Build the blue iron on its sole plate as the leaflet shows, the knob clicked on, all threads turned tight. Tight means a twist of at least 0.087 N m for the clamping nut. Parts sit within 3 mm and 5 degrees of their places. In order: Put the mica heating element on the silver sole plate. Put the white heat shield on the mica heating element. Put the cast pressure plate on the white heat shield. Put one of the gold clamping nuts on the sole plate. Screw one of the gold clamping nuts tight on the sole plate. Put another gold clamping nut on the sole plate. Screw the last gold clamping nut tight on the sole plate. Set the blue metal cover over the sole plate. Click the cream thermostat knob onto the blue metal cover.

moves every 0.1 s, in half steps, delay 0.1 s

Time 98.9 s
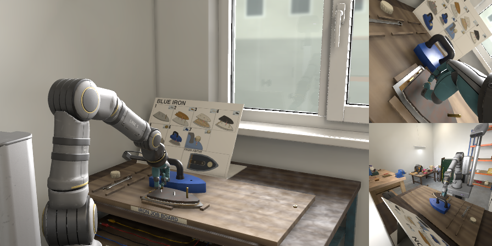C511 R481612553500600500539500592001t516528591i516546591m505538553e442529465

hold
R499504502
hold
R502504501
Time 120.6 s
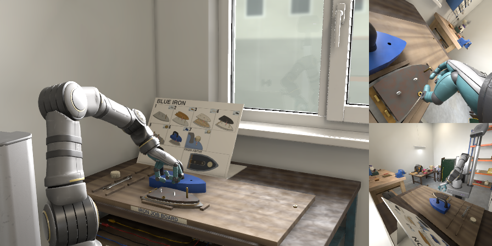C511 R489603544500600500595500468010t515523591i515555592m506537562e431535483

R594526575
R583544565
R562554548
R540554530
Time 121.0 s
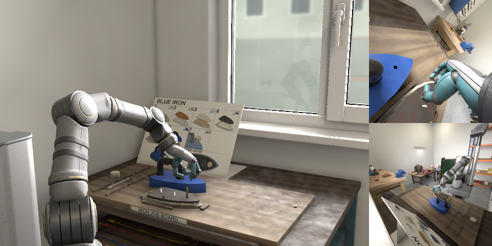C511 R503607554500600499595500468010t515523591i515555592m506537562e435544498

R522540516
R510524507502500501500
hold
hold
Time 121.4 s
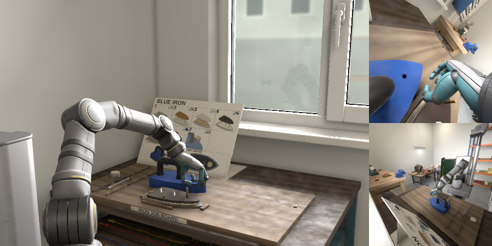C511 R506613557500600500595500469010t515523591i515555592m506537562e437547501

hold
hold
R501502498
R501506498
R501510498
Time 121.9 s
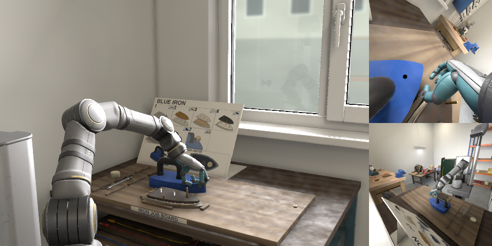C511 R507613557500600500595500468010t515523591i515555592m506537562e437547501

R503512499
R503514499
R503514499
R503514499
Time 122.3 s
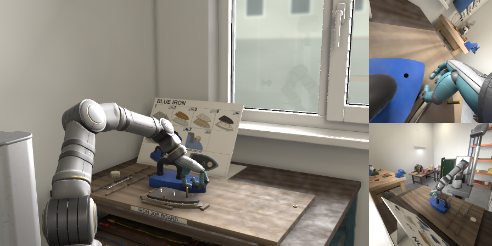C511 R507615557500600500595500469010t515523591i515555592m506537562e437547502

R503514499
R503514499
R503514499
R502514501
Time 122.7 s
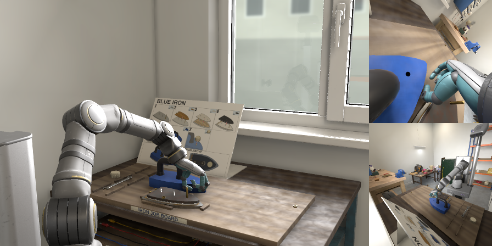C511 R507617557500600500595500469010t515523591i515555592m506537562e437548502

R502516501
R500516500
R501516498
R501514498
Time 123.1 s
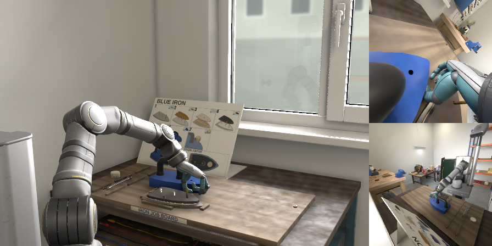C511 R507620557500600500595500469010t515523591i515555592m506537562e437549503

R500500500
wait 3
Rt499499501
hold
R503500499t499500500i500499499
Rt500505500i501495500
hold
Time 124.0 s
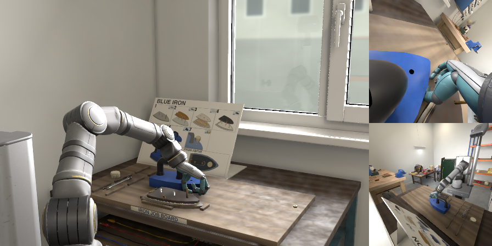C511 R507620557500600500595500468009t515524591i515555591m506537562e437549503

R501498498i500495500
Ri500495500
Ri500495500
Rt500502500i501495500
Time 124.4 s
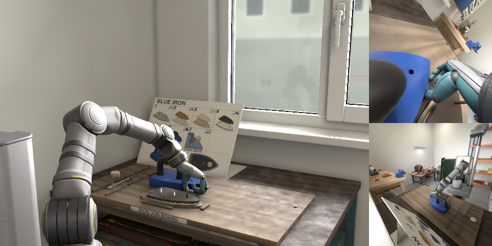C511 R507620557500600500595500468002t515528591i515548592m506537562e437549503

Rt500503500i501495500
Rt500504500
Rt499504499i500498499
R502500501t500504499
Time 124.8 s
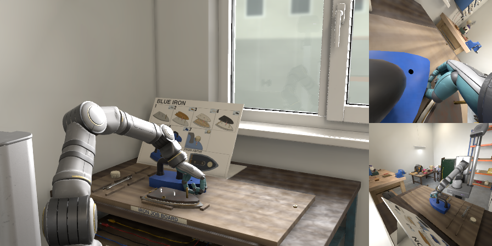C511 R507620557500600500595500469000t515531591i516543592m506537562e437549503

Rt500505500
Ri500499500
Rt500501499i500497499
Rt501501498i501496498m500500498
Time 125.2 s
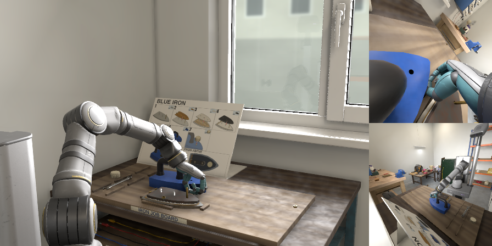C511 R507620557500600500595500469000t515534591i516543592m506537562e437549503

Rm500500497
hold
Rt500503499m500500497
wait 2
R501490498t500502499i500498499
R501478498t500498499i500503499m500500501
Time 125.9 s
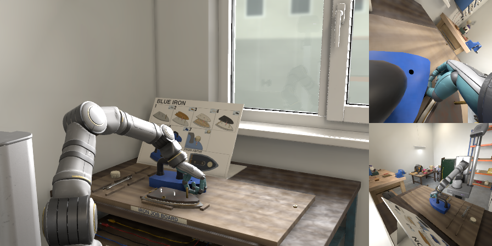C511 R507620557500600500595500469000t515534591i516542591m506537558e437549503

R500460496t500493500i499510500m500500503
R498444495t500490500i498513500m500499503
R491428490m500500504
R485420485
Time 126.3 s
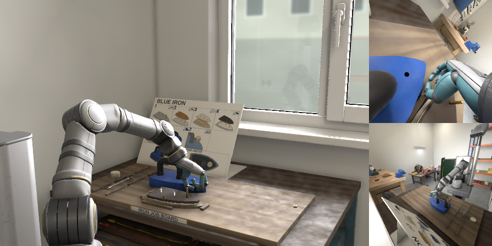C511 R507614557500600500595500468006t515526590i515553591m506536560e437546500

R476424479
R466436473
R444452457
R422468439
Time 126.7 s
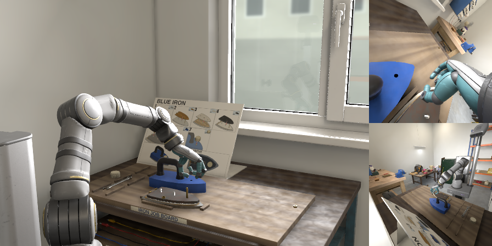C511 R503603554500600500595500469010t515523590i514556591m506537563e434540493

R406494425
R402518424
R418540437
R443550454
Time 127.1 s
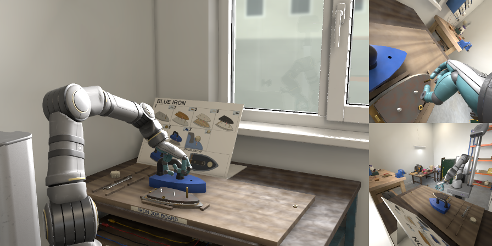C511 R489601543500600501595500468010t515523590i514556591m506537563e432533479

R468540473
hold
hold
hold
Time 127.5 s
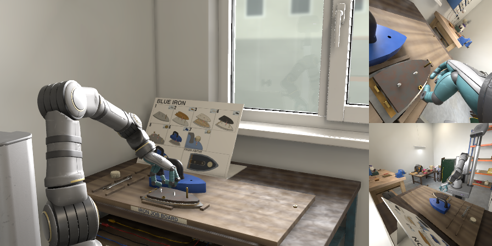C511 R484607539500600500595500468011t515523590i514556591m506537563e432532476

R500502500500498500500
hold
hold
hold
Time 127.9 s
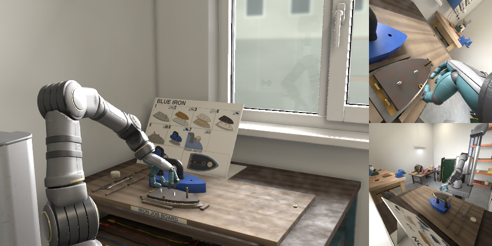C511 R483608539500600500595500469011t515523590i514556591m506537563e432532476

hold
R502504501
R502508501
R502512501
R500514500
R500514500
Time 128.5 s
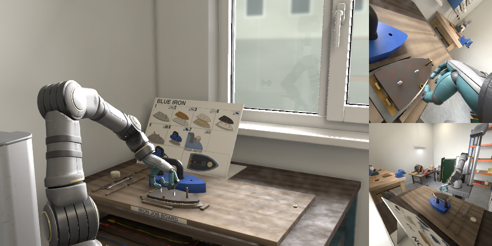C511 R483609539500600500595500469011t515523590i514556591m506537563e432532477

R499516502
R501516503
R501516503
R502514501
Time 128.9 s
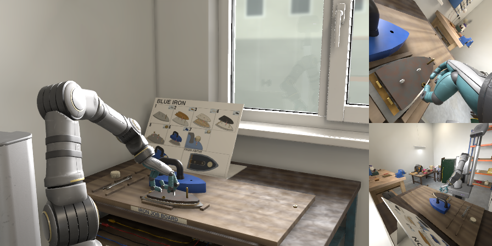C511 R483611539500600500595500469011t515523590i514556591m506537563e431533478

R500514500
R500514500
R500514500
R502514501
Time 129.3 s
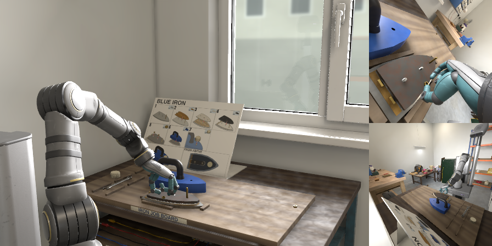C511 R483613539500600500595500469011t515523590i514556591m506537563e430533479

R502516501
R503516499
R501514498
R500510500
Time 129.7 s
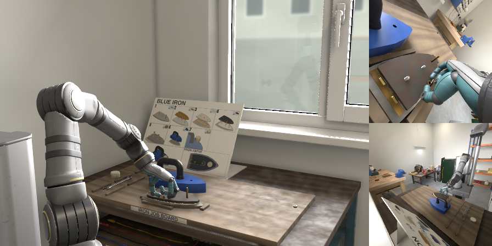C511 R483615539500600500595500469010t515523590i514556591m506537563e430533480

R500500500i500500501
hold
R502498501i500500502
hold
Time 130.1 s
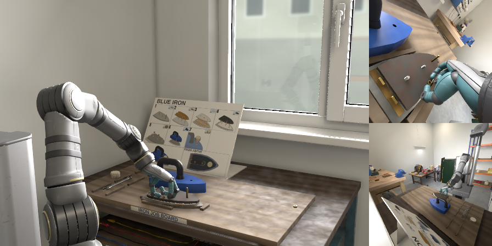C511 R483615539500600500595500469010t515523590i515555591m506537563e430533480

hold
hold
R500500500499500502500t500505500i500495500
hold
Ri501495500
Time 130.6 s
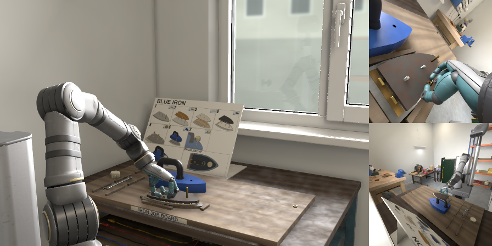C511 R483615539500600500595500469006t515526590i515552592m506537563e430533480

Ri501500500
Rt500501500i500501500
Rt500501500
Rt500503500
R502498501t500503500
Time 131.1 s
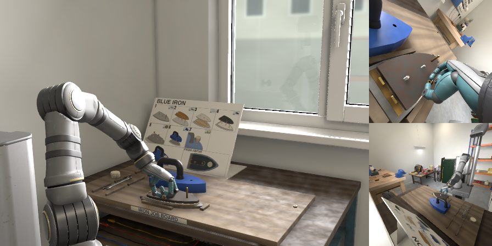C511 R483615539500600500595500469003t515529590i515553592m506537563e430533480

Rt500504500
hold
Rt500503500
Rt500503500
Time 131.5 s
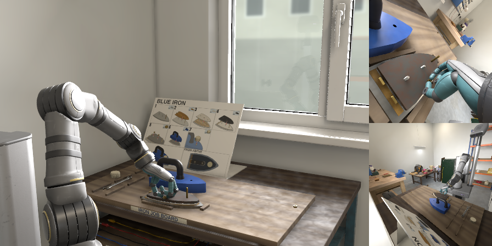C511 R483615539500600500595500469000t515533591i515553592m506537563e430533480

Rt500499499i500498499
Rt500500498i500496498m500500498
Rt501501498i501495498m500500497
hold
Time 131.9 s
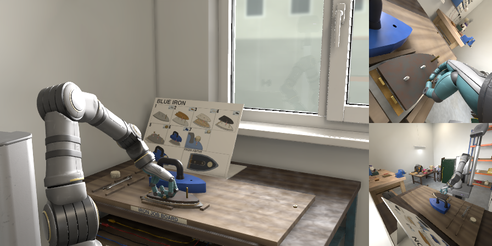C511 R483615539500600500595500469000t515532590i515551591m506537561e430533480

Ri500498499m500500497
Rt500503499
Rm500500497
hold
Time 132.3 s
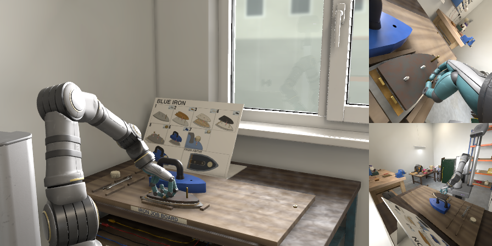C511 R483615539500600500595500469000t515532590i515551591m506537558e430533480

hold
R500494500t500504498i501495498m500500498
R500486500t500505498m500500498
R502478501m500500498
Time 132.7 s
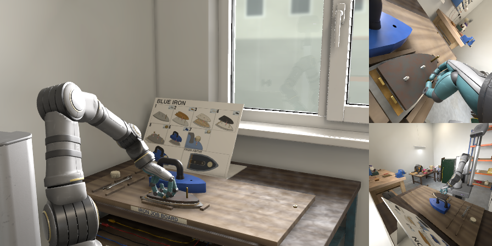C511 R483614539500600500595500469000t515532590i515551591m506537555e430533479

R502474501t501506497i501494498m500501498
R502474501
R502476501
R503482499
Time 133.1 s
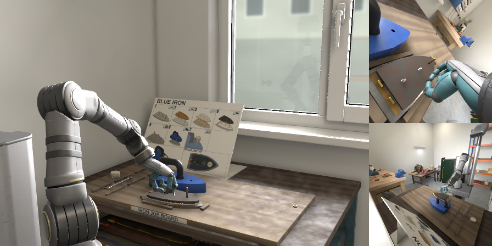C511 R483611539500600500595500469000t515532590i515551592m506538553e431532478

hold
hold
R500498500
hold
hold
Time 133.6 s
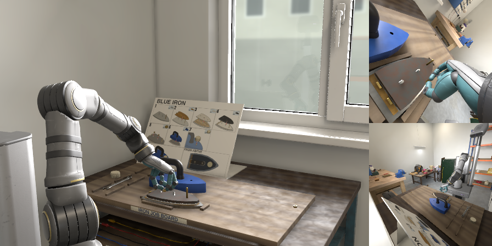C511 R483609539500600500595500469000t515532590i515551592m506538553e432532477

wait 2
R501494503500494500500
R500488504500484500500
R501484507500470500500
R500484511500458500500
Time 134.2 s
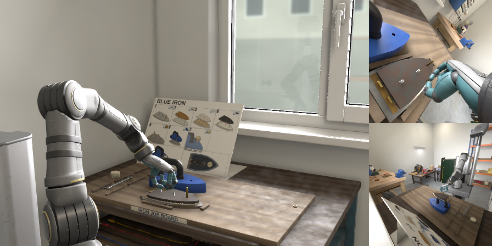C511 R483608540500600500597500475000t515532590i515551592m506538553e432531475

R498488514500446500500
R497490516500440500500
R497492518500436500500
R497494518500434500500
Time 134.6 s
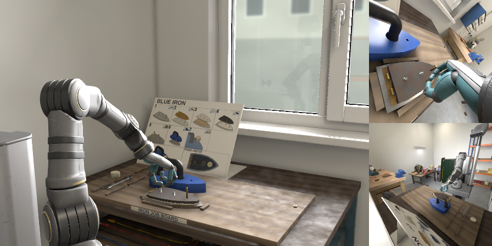C511 R483606542500600500600500504000t515532590i515551592m506538553e437529468

R496496520500434500500
R496496520502434501500
R496498520502434501500
R498500521502434501500
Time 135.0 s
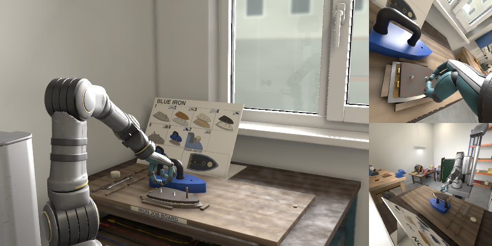C511 R482606545500600500592500538000t515532590i515551592m506538553e441528462

R498502521500434500500
R498504521501434498500
R496504520500432500500
R497506518500434500500
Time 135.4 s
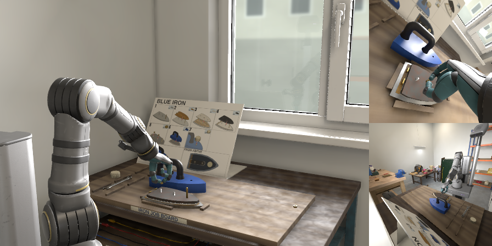C511 R481606548500600500574500567000t515532590i515551592m506538553e444528459

R497510518500436500500
R497514516500440500500e507502509
R498520514500450500500e492502523
R501518513503462499500
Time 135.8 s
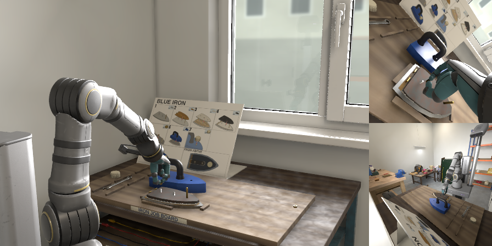C511 R480608550499600499549501587000t515532590i515551592m506538553e445529460

R502512510
hold
hold
R502500501500498500500
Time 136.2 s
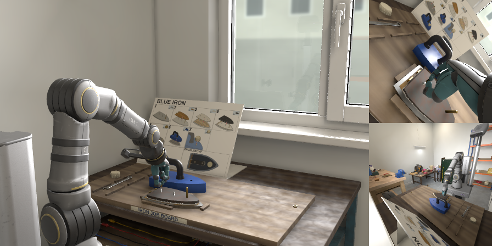C511 R480610551500600500540500591000t515532590i515551592m506538553e442529463

hold
R502500501
hold
hold
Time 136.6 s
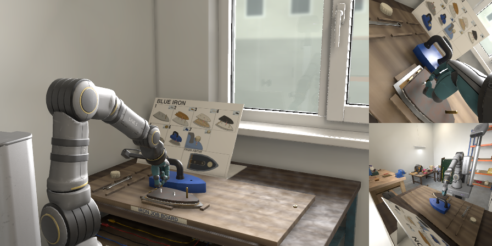C511 R480610551500600500540500592000t515532590i515551592m506538553e441529463

hold
hold
R502502501t500507497i501492496
R502506501t501509495i502490494
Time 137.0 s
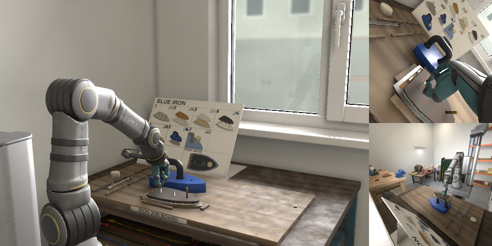C511 R480610552500600500540500592000t515532590i515551592m506538553e441529463

R502508501t501510495m500500499
R502508501t501511494
R502506501
R503506499
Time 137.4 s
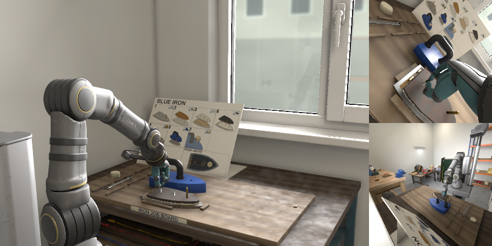C511 R481611552500600500540500592000t515532590i515550591m506538552e439529465

hold
hold
hold
R500500500
hold
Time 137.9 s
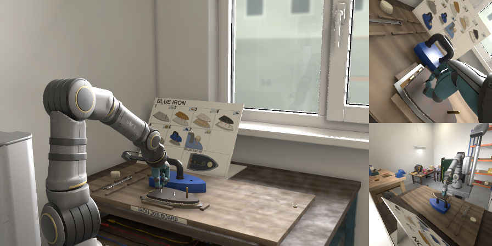C511 R481612551500600500540500592000t515532591i515550591m506538552e439529465

hold
hold
hold
R502502501
hold
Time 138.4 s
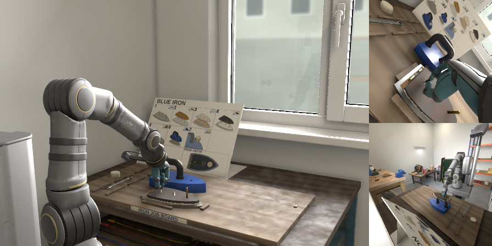C511 R480612551500600500540500592000t515532591i515550591m506538552e439529465

R502504501
R502504501
hold
hold
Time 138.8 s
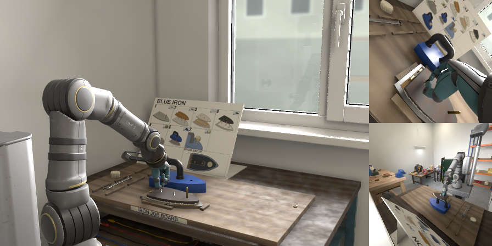C511 R480612552500600500540500592000t515536589i516546589m506538552e439529466

R500502500i501494497
R500502500i501494498
R502500501t500500502i500499503m499499510
Ri500498503
R502498501i500497502
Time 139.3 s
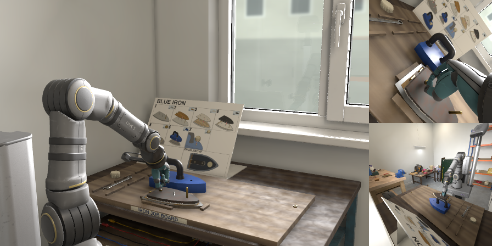C511 R481613552500600500540500592000t515536590i516546591m505536557e439529466

Rt500502499i500498499
Rt501507496i501494496m500500499
Rt501509495i501493495
Rt501503497i501498497
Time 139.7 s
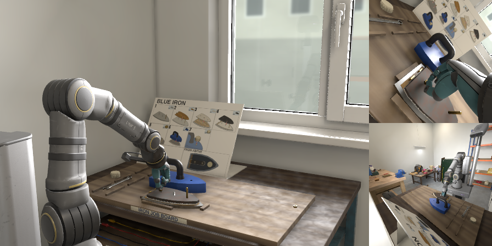C511 R481612552500600500540500592000t515536590i516544591m505536561e439529466

Rt500493500i499506500m500500501
Rt500487501i499511501
Rt499488501
Rm500500501
hold
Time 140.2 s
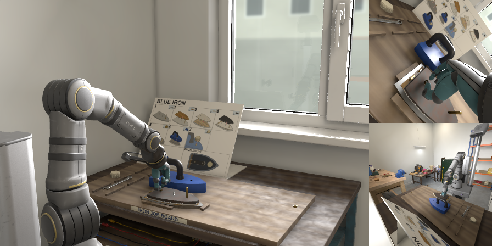C511 R481612552500600500540500592008t514525591i515554592m505536562e439529466

Rt500499500
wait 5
R502502501
R501506503
R500508504
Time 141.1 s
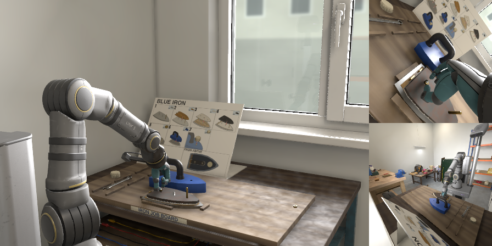C511 R481613552500600500540500592010t514524591i515556592m505536562e438529467

R500510504
hold
R501506503
R501504503
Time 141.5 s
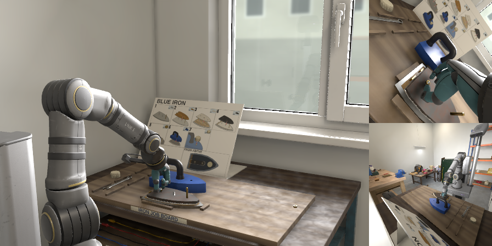C511 R481614552500600500540500592010t514524591i515556592m505536562e437529468

hold
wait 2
Rt500501500i500499500
Rt500505500i500495500
hold
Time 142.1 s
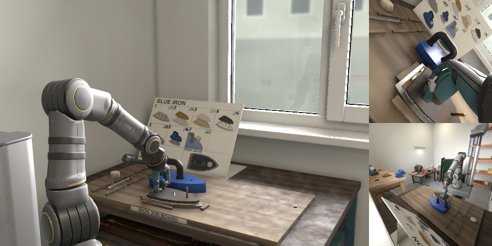C511 R480614552500600500540500592009t514524591i515555592m505536562e437529469

Ri500495500
Rt501500500i500494500
Rt500497500i501494500
Ri501494500
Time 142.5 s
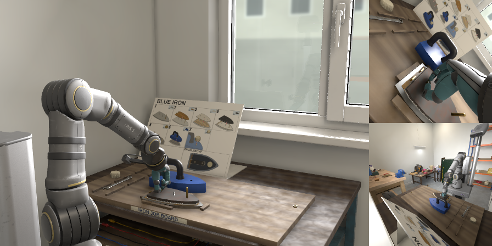C511 R480614552500600500540500592003t515527591i515548592m505536562e437529469

Rt500500499i500498498
Rt501505497i501495496m500500498
Rt501509496i502492494m500500497
Rt501508497
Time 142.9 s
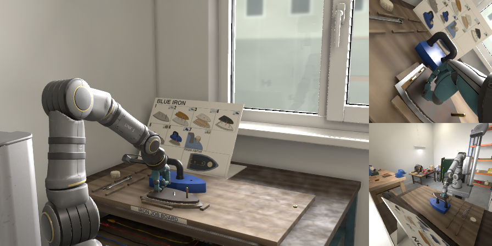C511 R481614553500600500540500592001t515528589i516547592m505536561e437530469

Rm500500497
Ri500491495m500500497
Rt501508497i500490494
Rt500506498i500491495m500500497
